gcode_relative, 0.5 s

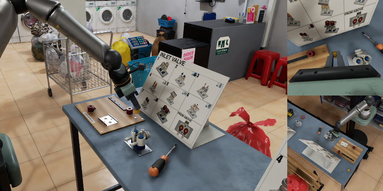R -60 -568 108, -10 -44 -89, -97 23 -1, 11. Base. Camera -825 -73 582, 74 -51 -43, -56 -83 3

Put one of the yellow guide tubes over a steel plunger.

G91 G1 X-100.2 Y48.1 Z14.0 A-0.4 B0.2 C-5.5 S0.0
